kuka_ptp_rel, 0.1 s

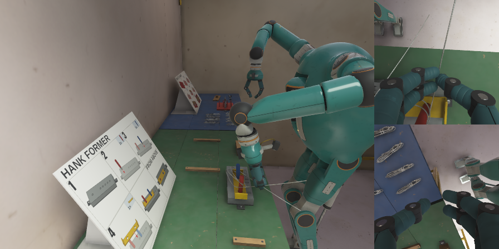R joints 134 80 -123 140 -76 61 92, 300 -222 190, 0 0 -100, -94 34 0, 16, tips 0 -17 145, 12 16 147, -12 16 147. L joints 50 87 -54 86 -84 90 101, 362 516 72, -28 0 -96, -1 100 0, 0, tips 0 7 145, 12 -4 144, -12 -6 144. Torso joints 477. Base. Camera 488 1163 494, 14 -93 -33, -99 -14 -3

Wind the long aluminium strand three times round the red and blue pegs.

R: PTP_REL {A1 0.16, A2 0.12, A3 0.05, A4 0.08, A5 0.03, A6 0.10, A7 0.03}
R: GRIP(16.6)
L: PTP_REL {A1 1.11, A2 0.54, A3 -1.64, A4 -0.02, A5 1.72, A6 -0.94, A7 3.46}
